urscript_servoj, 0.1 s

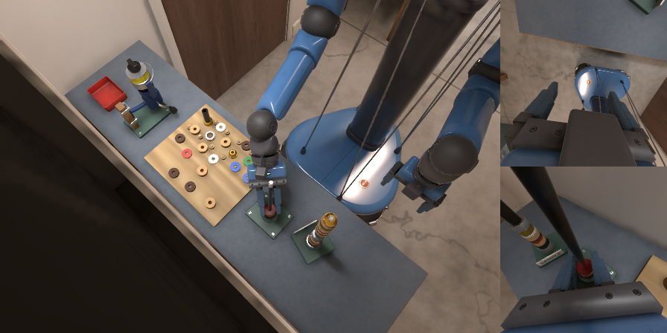R joints -15 10 78 35 -50 131, 587 17 81, 48 58 -66, 76 -65 -1, 31. L joints 5 -14 125 0 -111 -5, 338 240 125, 0 0 -100, 0 -100 0, 94. Torso joints 726. Base. Camera 759 162 892, -25 -30 -92, -70 72 -5
servoj([-0.2541, 0.1668, 1.3633, 0.6034, -0.8786, 2.2948]) # right
rq_move(171) # right
servoj([0.0939, -0.2414, 2.1802, -0.0001, -1.9391, -0.0939]) # left
rq_move(0) # left
set_torso([0.726])
set_base([0.000, 0.000, 0.0000])

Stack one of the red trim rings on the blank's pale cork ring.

servoj([-0.2545, 0.1677, 1.3622, 0.6016, -0.8790, 2.2957]) # right
rq_move(142) # right
set_base([0.000, 0.000, 0.0003])
